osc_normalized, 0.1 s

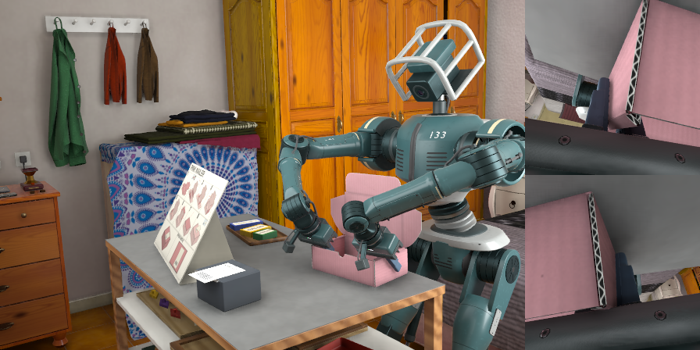R 397 -95 24, -63 -4 -78, 8 -100 -1, 9. L 375 114 38, -67 -2 -74, 9 -99 -6, 9. Base. Camera 1399 977 503, -58 -80 -16, -81 59 -5

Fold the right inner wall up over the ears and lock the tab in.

[0.000, 0.000, 0.000, 0.000, 0.000, 0.000, 1.00, 0.002, 0.006, 0.001, -0.054, -0.011, 0.010, 1.00, 0.000, 0.000, 0.000]
